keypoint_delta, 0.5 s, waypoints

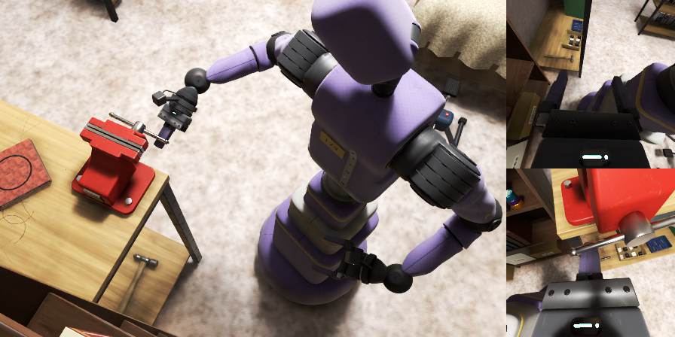R -227 941 503, -53 41 -74, -82 -1 58, 0. L 172 1027 248, -84 36 41, 41 -5 91, 68. Camera 1819, 0 91 42, 100 0 0

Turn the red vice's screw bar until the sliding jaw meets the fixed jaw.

R504484498500499499500499499 L498500501501500499501500499
